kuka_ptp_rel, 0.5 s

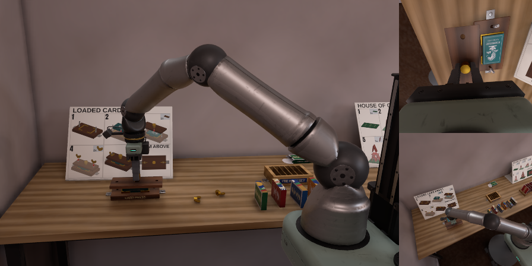R joints 24 51 -27 76 24 58 -53, 519 -401 870, -1 0 -100, -4 -100 0, 24. Torso joints 494. Base. Camera 450 680 1334, -12 -95 -28, -99 12 1

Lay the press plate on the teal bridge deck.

PTP_REL {A1 8.74, A2 9.13, A3 1.45, A4 -19.64, A5 -0.81, A6 9.25, A7 -2.59}
GRIP(0.0)
